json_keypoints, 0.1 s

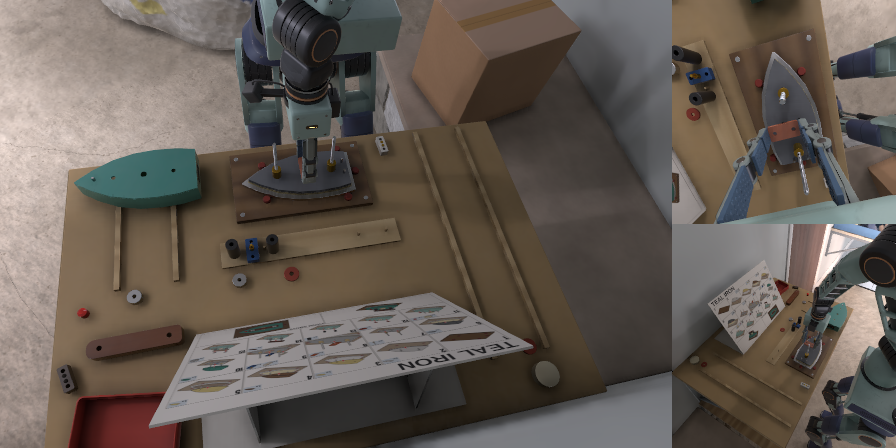R 336 -68 88, 1 1 -100, -100 0 -1, 47. Base. Camera 795 -154 747, -43 16 -89, 20 98 7
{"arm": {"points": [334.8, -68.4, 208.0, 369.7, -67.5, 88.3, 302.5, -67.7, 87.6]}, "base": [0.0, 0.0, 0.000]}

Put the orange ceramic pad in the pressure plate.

{"arm": {"points": [324.1, -68.2, 201.0, 354.7, -68.2, 80.9, 293.3, -67.8, 81.0]}}
